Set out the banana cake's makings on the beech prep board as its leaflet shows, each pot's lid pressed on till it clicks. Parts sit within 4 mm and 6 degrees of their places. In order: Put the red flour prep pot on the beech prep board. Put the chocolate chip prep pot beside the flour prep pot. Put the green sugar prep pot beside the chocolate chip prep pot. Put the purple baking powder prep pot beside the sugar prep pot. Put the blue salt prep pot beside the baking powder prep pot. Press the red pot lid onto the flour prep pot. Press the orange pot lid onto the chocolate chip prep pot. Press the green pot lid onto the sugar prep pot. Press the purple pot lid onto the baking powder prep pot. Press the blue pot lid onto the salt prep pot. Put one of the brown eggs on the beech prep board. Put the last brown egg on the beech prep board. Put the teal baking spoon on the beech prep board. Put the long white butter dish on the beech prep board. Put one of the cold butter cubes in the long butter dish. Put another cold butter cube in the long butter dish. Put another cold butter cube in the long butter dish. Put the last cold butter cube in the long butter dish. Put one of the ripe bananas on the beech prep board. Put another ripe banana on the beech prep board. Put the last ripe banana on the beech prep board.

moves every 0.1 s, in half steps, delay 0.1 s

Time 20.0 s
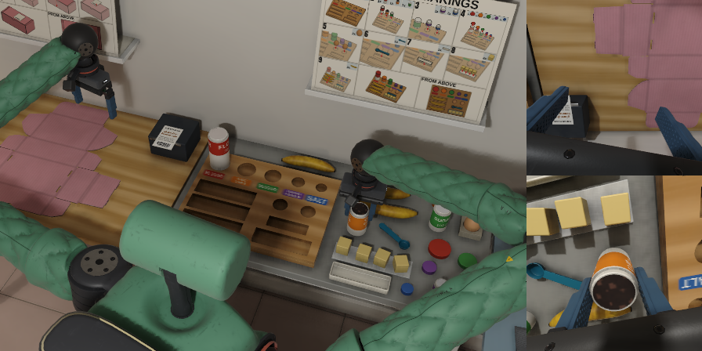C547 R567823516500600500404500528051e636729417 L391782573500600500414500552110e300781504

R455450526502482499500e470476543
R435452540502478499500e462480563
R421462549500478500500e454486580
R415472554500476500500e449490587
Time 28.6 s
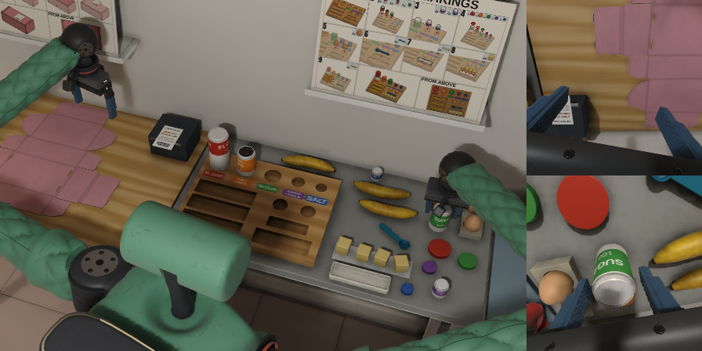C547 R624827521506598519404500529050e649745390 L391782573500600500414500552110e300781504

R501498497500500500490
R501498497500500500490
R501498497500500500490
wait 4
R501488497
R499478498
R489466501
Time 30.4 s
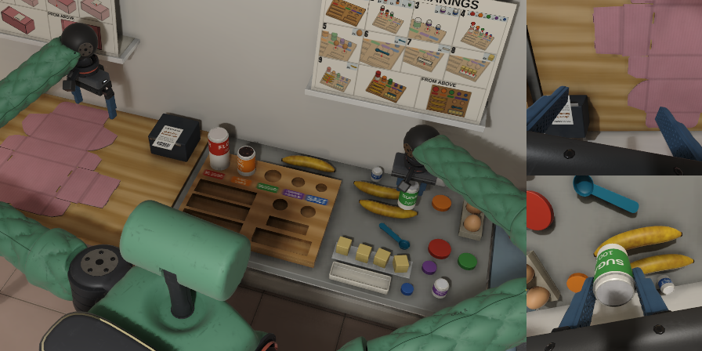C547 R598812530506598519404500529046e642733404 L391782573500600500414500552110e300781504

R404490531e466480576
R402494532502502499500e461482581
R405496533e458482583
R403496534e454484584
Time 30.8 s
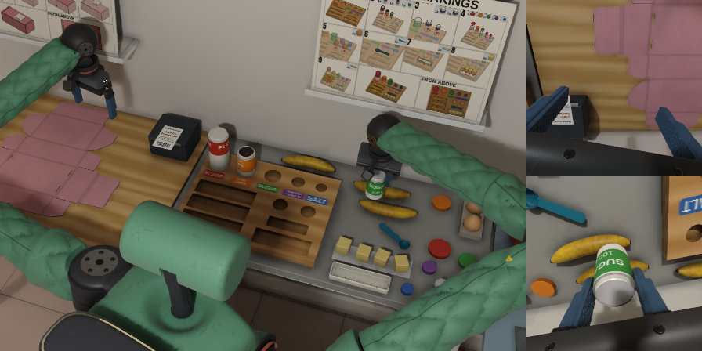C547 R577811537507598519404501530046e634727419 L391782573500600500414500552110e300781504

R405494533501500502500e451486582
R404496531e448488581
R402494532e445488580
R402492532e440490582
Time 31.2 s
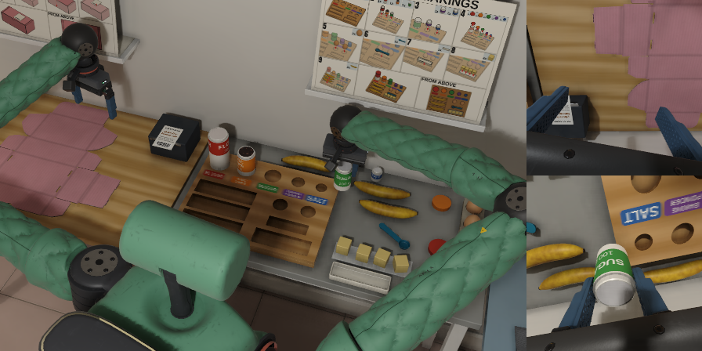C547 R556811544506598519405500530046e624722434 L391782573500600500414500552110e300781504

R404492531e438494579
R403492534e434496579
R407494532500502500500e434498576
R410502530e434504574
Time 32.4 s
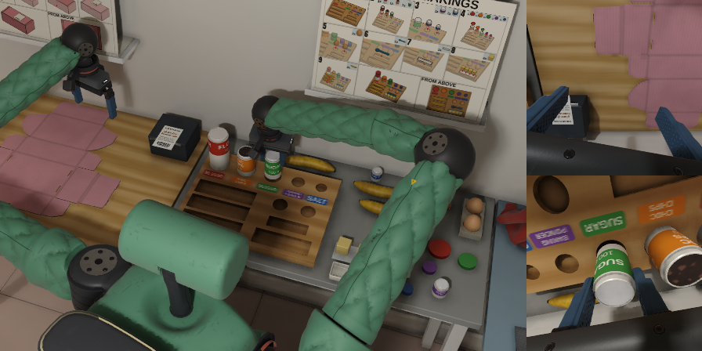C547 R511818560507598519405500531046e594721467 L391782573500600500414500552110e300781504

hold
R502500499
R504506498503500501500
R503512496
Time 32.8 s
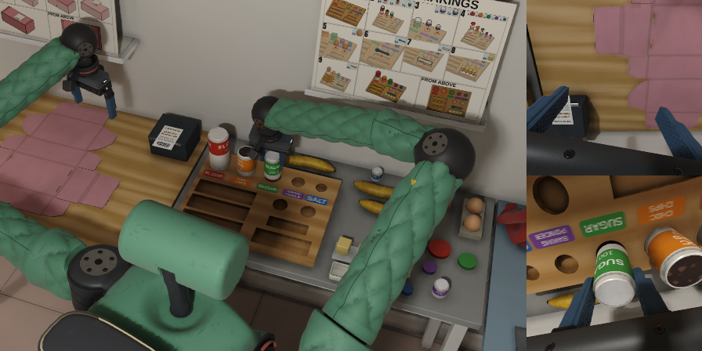C547 R511818560507598519405500531046e594722467 L391782573500600500414500552110e300781504

R502516495
R501512497
R501506497
R501502497
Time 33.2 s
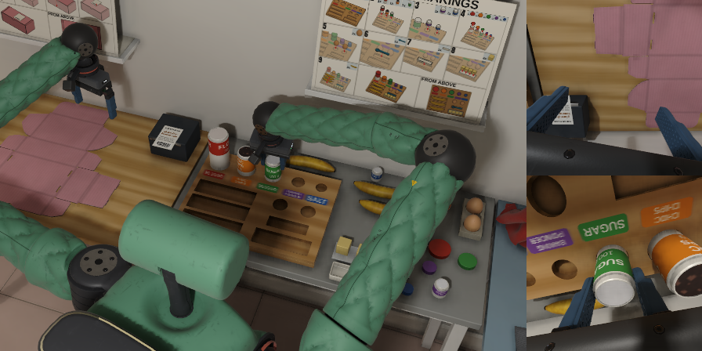C547 R511822560506598520405500531046e595723468 L391782573500600500414500552110e300781504

hold
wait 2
R501498497500500500510
hold
hold
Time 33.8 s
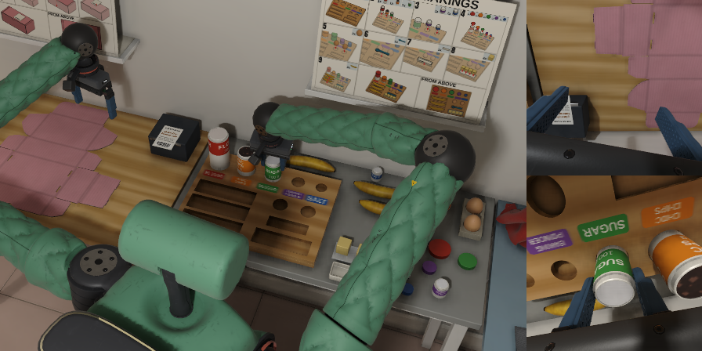C547 R511822560506598520405500531046e595724468 L391782573500600500414500552110e300781504

hold
R499492498
R500482496
R498468492e493490499
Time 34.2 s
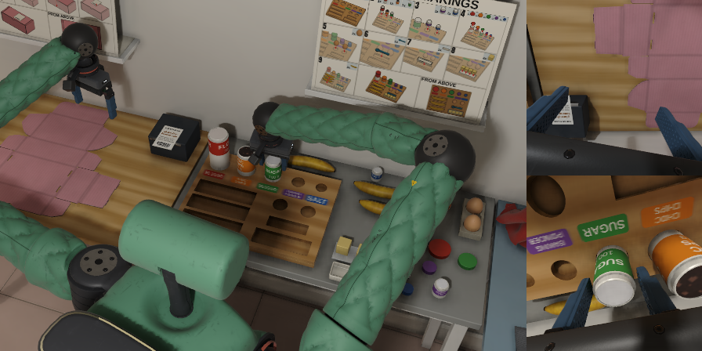C547 R511822560506598520405500531056e595724468 L391782573500600500414500552110e300781504

R498452487e493482495
R501448484e499484489
R509458478
R525472468
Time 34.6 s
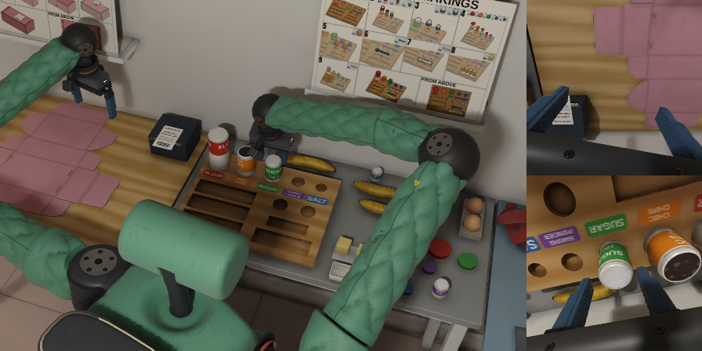C547 R511813558506598520405500531056e595719465 L391782573500600500414500552110e300781504

R542482453
R560490440e548498452
R572498428e557500439
R577502425e562506435
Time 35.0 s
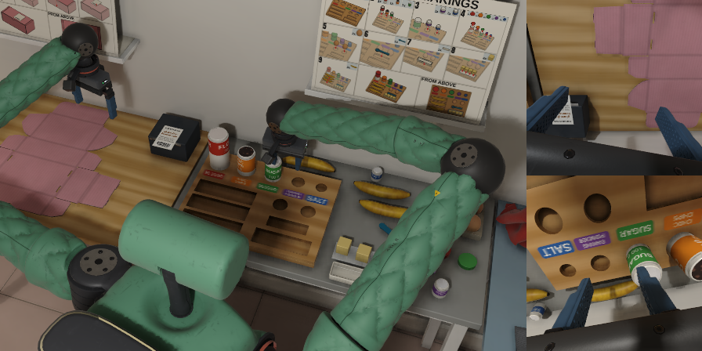C547 R522810547506598520405499531056e604716454 L391782573500600500414500552110e300781504

R578506427498498501500e563512432
R580508426e563514428
R582508425e559516425
R580506426e556518422
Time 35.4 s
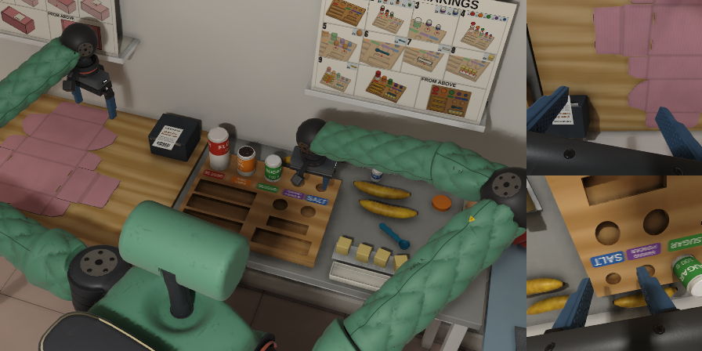C547 R539812531505598520405499530056e619717437 L391782573500600500414500552110e300781504

R582508425e556522418
R580508426e553526417
R580508426e550528414
R581508428e545530409
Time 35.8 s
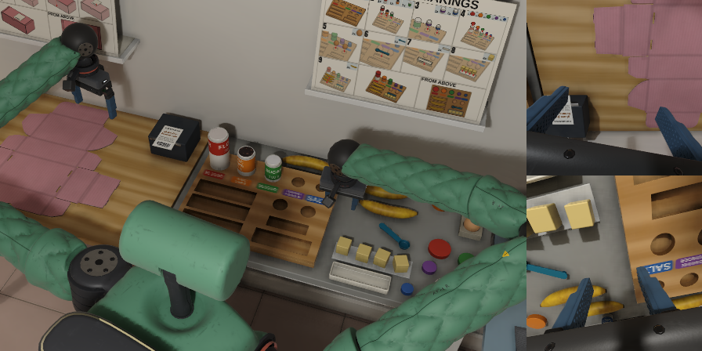C547 R557814516505598520405499530056e632721416 L391782573500600500414500552110e300781504

R582508427e543534404
R581510428499498498500e539540406
R582510425e536544400
R580508426e529546399
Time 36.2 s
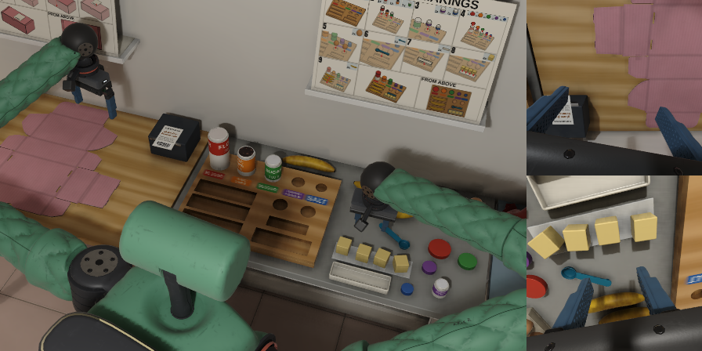C547 R575817500506598520404500529056e642729393 L391782573500600500414500552110e300781504

R578508427
R578508427e529580395
R582506425e524588393
R582508427e510574397
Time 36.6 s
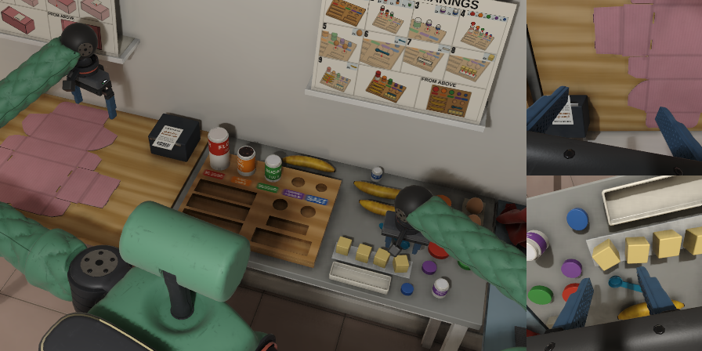C547 R593819484506598520404500529056e649743367 L391782573500600500414500552110e300781504

R579510429e501564400
R570512437e499568414
R562516448e498570432
R548520461e497552453
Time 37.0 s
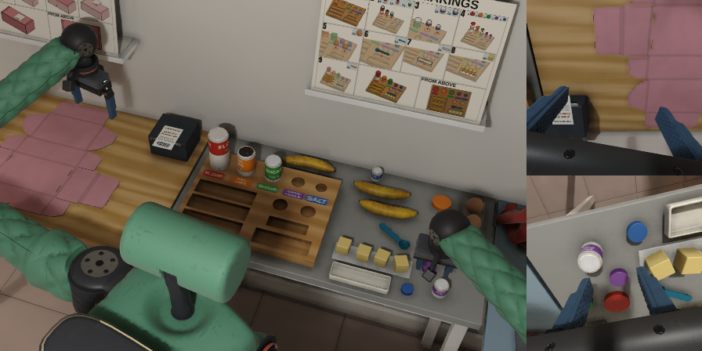C547 R609821470506598520404500529056e650760343 L390782573500600500414500552110e300781504

R529518477
R513510489
R505504496
hold
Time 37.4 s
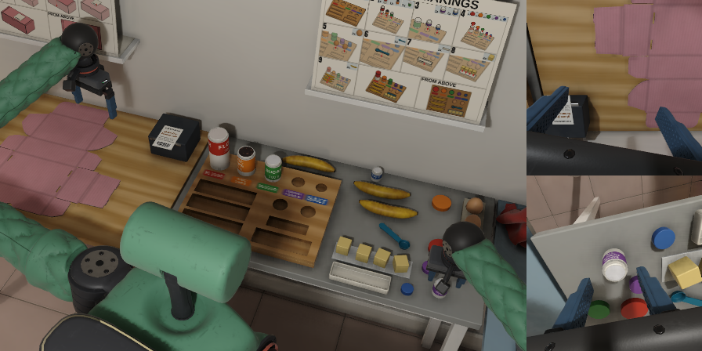C547 R615825466506598520404500529056e650768335 L391782573500600500414500552110e300781504

hold
R499504498500498500500
R498516501
R499530503
R503538505
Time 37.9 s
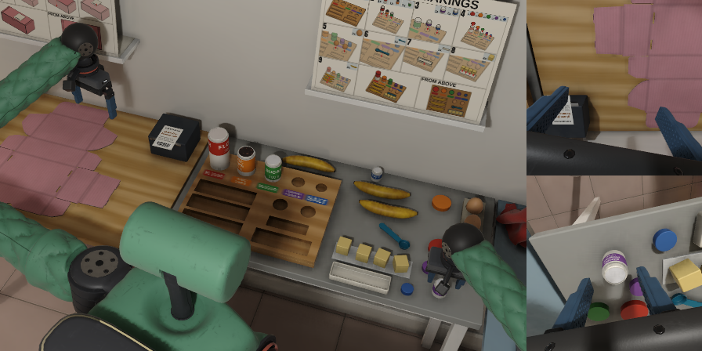C547 R615827466506598520404500528056e650768335 L391782573500600500414500552110e300781504

R503534505
R501522502
R499508498
R501500497
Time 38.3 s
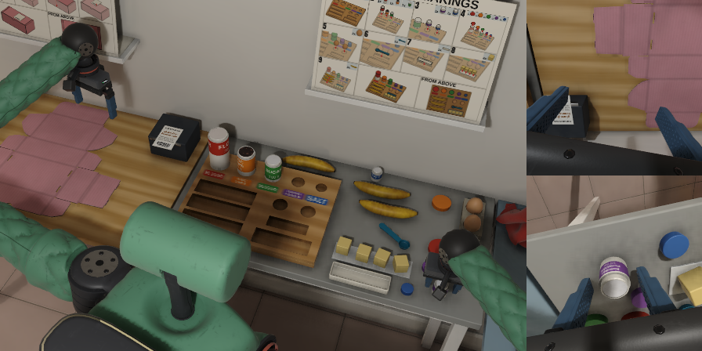C547 R615834468506598519404500528056e651770337 L391782573500600500414500552110e300781504

hold
R501498497500500500460
R499498498500500500460
R499498498500500500460
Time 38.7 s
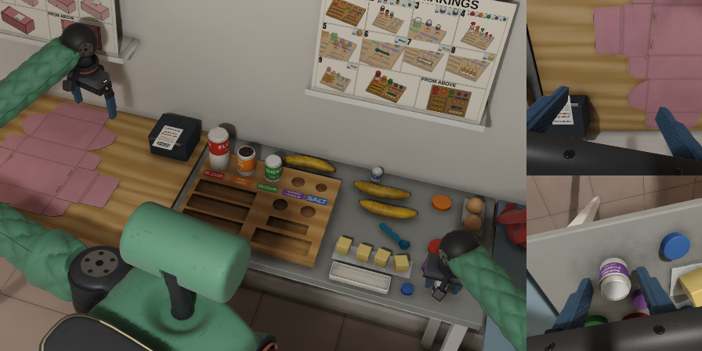C547 R615835467506598519404500528056e651770337 L391782573500600500414500552110e300781504

R501498497500500500460
R501498497500500500465
hold
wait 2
R499488498
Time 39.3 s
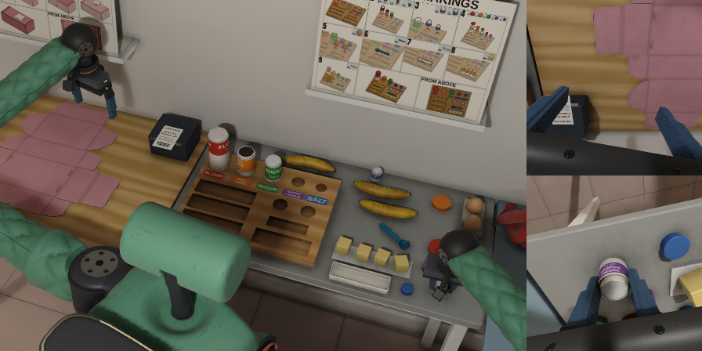C547 R615835467506598519404500528035e651770337 L391782573500600500414500552110e300781504

R500478500
R494468505
R486460513e502470528
R471454532
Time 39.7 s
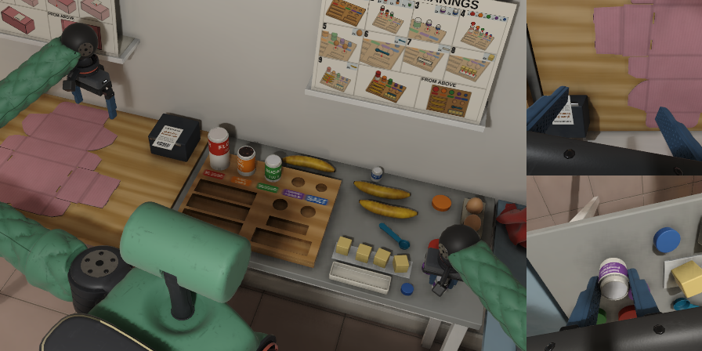C547 R614830469506598519404500528035e651769338 L391782573500600500414500552110e300781504

R455454549500502500500
R441462562
R434468570e502434610
R429472574e496434617
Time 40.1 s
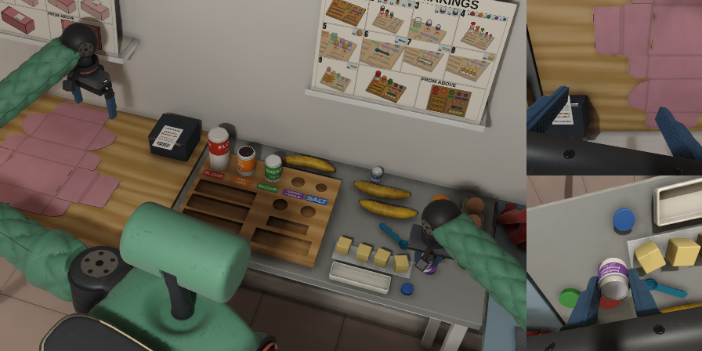C547 R603821481506598519404500529035e652758352 L391782573500600500414500552110e300781504

R428478572e492446617
R426486571e487452620
R427492571e483458617
R427496573e477462622
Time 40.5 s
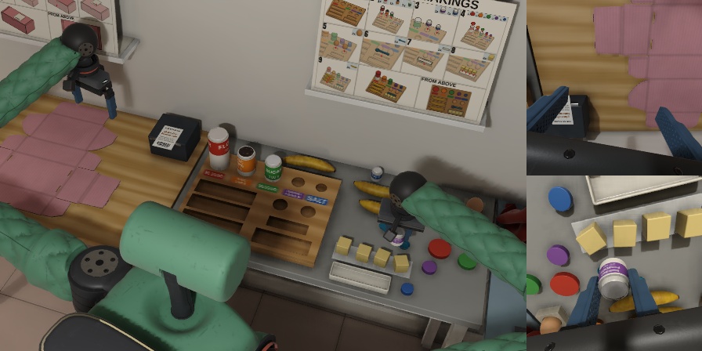C547 R587817497506598519404501529035e650744377 L391782573500600500414500552110e300781504

R426498571e473468619
R426498571e468474618
R427500571e463478613
R427498573503502501500e457482614
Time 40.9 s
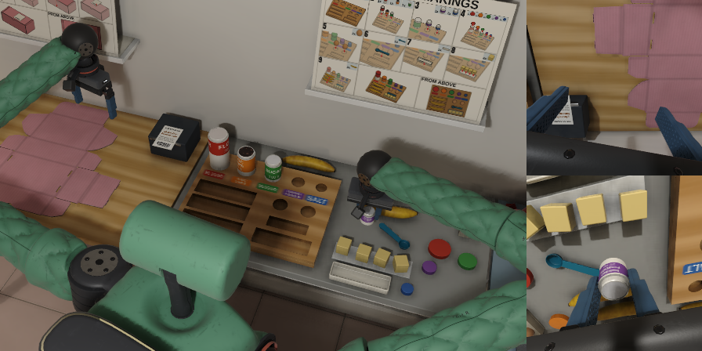C547 R570817513506598519404501529035e644736403 L391782573500600500414500552110e300781504

R426496573e454486611
R427496571e453488605
R427496571500500500500e448492605
R428494572e443494603
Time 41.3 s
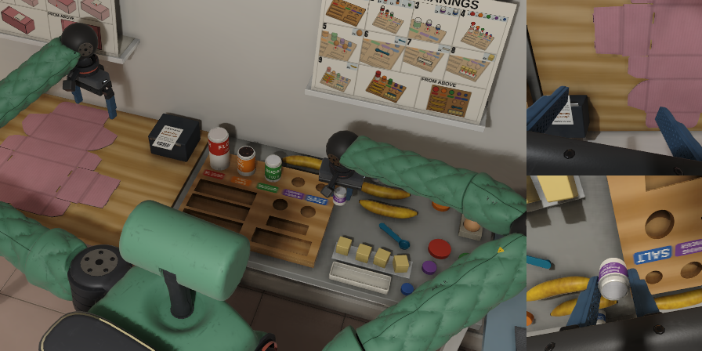C547 R553817530506598519405500530035e633732426 L391782573500600500414500552110e300781504

R427496571e440498598
R429504570e440506596
R436514564e443514590
R447526552e452520576
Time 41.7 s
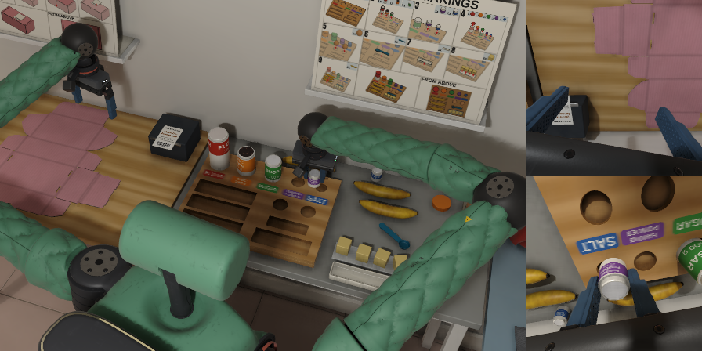C547 R537818546506598518405501530035e620730446 L391782573500600500414500552110e300781504

R460532537
R477528522
R487518511
R496508502
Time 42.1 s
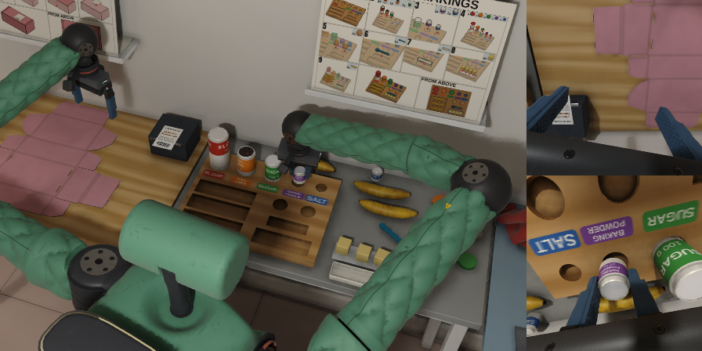C547 R530825554506598519405500530035e613734458 L391782573500600500414500552110e300781504

R499500498
hold
hold
R501502497
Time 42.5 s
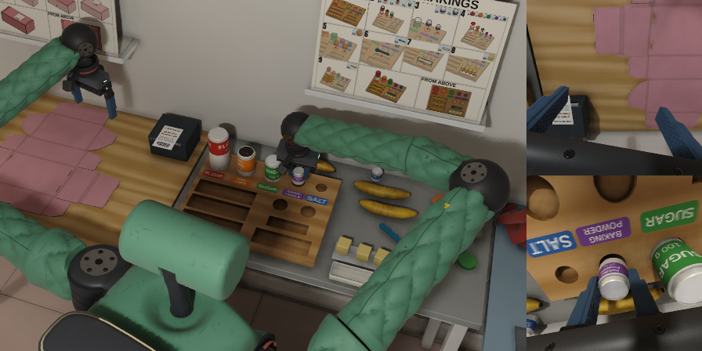C547 R529826554506598519405500530035e612735459 L391782573500600500414500552110e300781504

R501506497502502499500
R499512498
R499516498
R501514497
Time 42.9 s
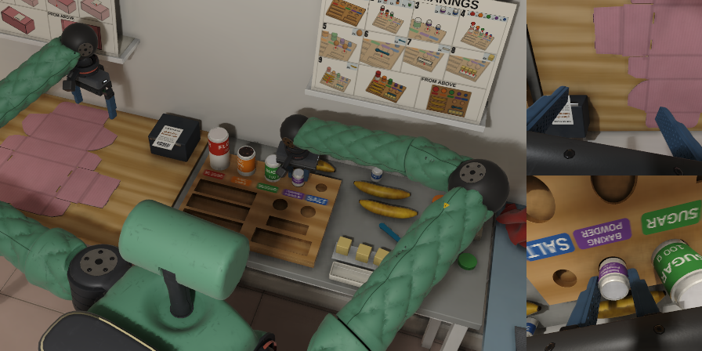C547 R529828555507598520405500531035e612735460 L391782573500600500414500552110e300781504

R501508497
R501504497
hold
hold
R501498497500500500511
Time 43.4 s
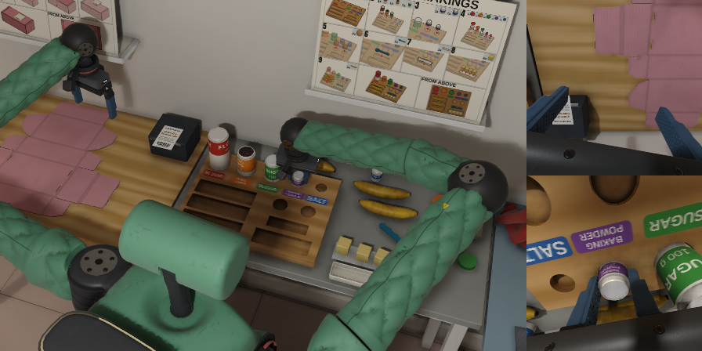C547 R529830555507598520405500531035e612737460 L391782573500600500414500552110e300781504

hold
hold
hold
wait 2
R500492496
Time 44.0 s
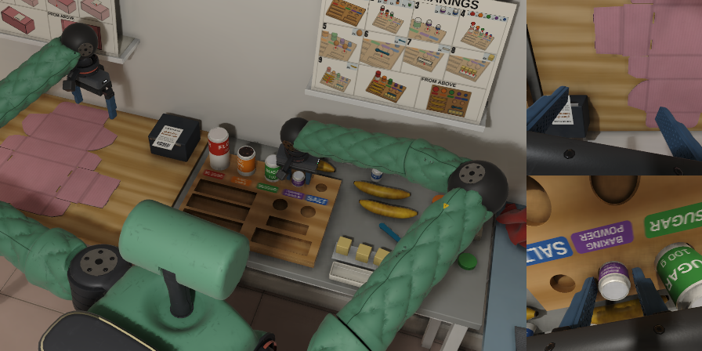C547 R529830555507598520405500531046e612737460 L391782573500600500414500552110e300781504

R500484496e495494503
R499470494e493486499
R497456490
R504454489503500501500
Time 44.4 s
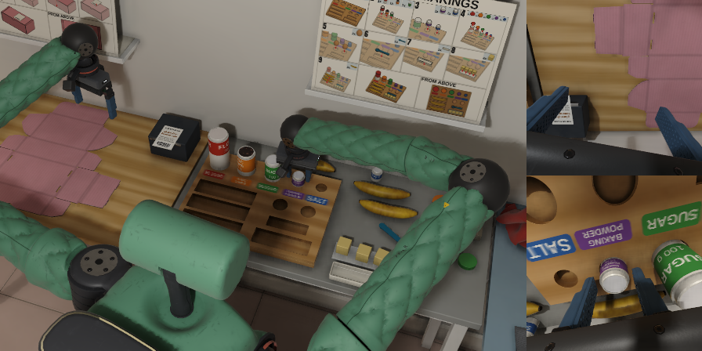C547 R529826554507598520405500531046e612734459 L391782573500600500414500552110e300781504

R517462494506498499500
R542470500510498497503
R566478504512500497500e528500466
R588488507513500496500e535504458
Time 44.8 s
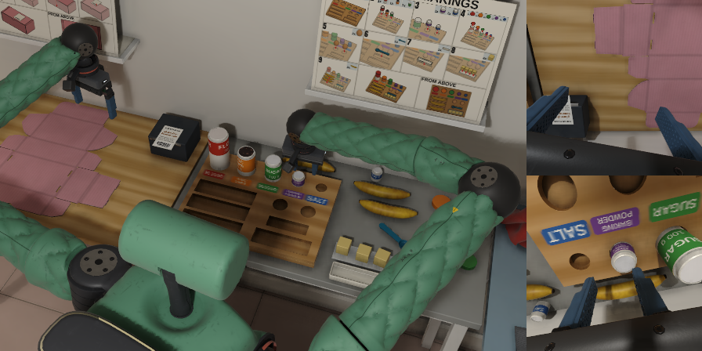C547 R535819553508597525405500530046e615731454 L391782573500600500414500552110e300781504

R597498509516500497500e541516456
R605508510517500494500e545526456
R607512510517498494500e542528458
R605514511517498494500e540530459
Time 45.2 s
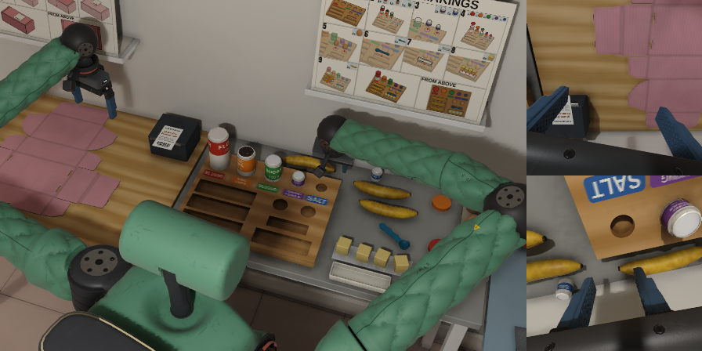C547 R557820556511593536404500530049e625733442 L391782573500600500414500552110e300781504

R605514511517500494500e538532459
R596512511515500495500e532530465
R580512510513500496500e524528475
R558512510509500496500
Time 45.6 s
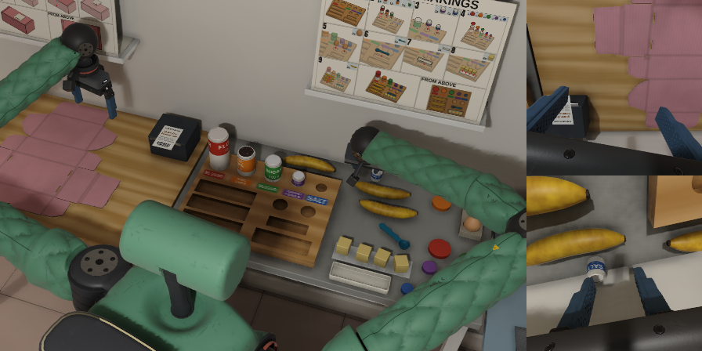C547 R579823559514587547404499529049e634739431 L391782573500600500414500552110e300781504

R537510507505500497500
R519506502504500498500
R506500499
hold
